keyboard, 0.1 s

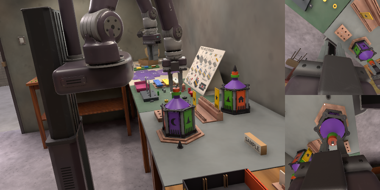R 111 267 1000, 0 100 0, -100 0 8, 27. L 39 178 1321, 0 100 0, 63 0 -78, 26. Base. Camera 475, -3 27 96, 99 11 0

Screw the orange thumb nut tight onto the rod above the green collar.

R> e10 z13
